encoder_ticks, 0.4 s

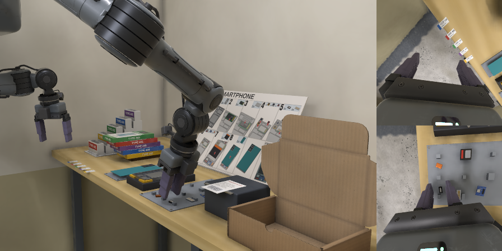R joints 30 55 -58 87 -62 -7 -172, 386 -299 856, -5 37 -93, 99 12 0, 32. L joints -32 1 1 131 -12 -92 -131, 273 243 928, 12 3 -99, 59 -81 5, 94. Torso joints 571. Base. Camera -178 -1126 1180, 60 79 -15, 80 -60 0
2387,2677,1392,3036,1338,1973,88,32,1685,2062,2056,3538,1910,1001,552,94,571,0,0,2048

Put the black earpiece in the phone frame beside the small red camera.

2388,2670,1379,3019,1353,1975,82,32,1685,2064,2056,3538,1910,1001,554,94,571,0,0,2048
